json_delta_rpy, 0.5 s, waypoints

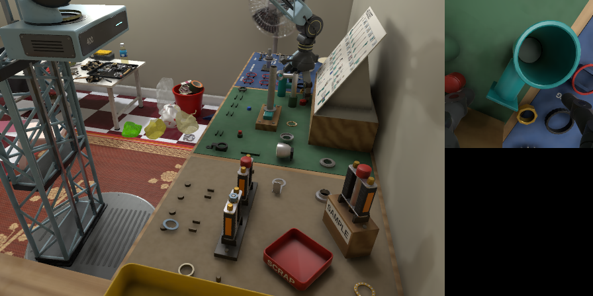R 803 487 788, -2 6 -100, -34 94 6, 134, tips 0 -80 175, 30 125 157, 0 78 178, -30 123 159. Base. Camera 634 -916 1359, -10 84 -54, 99 12 0

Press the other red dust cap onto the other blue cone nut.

{"arm": {"position": {"x": 10.2, "y": -8.7, "z": -3.6}, "rotation": {"roll": -0.4, "pitch": -5.2, "yaw": -0.5}, "thumb": {"thumb_x": 0.0, "thumb_y": 0.1, "thumb_z": 1.0}, "index": {"index_x": 0.0, "index_y": -0.5, "index_z": 0.5}, "middle": {"middle_x": 0.0, "middle_y": 0.3, "middle_z": 0.0}, "ring": {"ring_x": 0.0, "ring_y": 2.4, "ring_z": -2.4}}, "base": {"forward": 0.1, "left": 0.0, "turn_left": 0.0}}
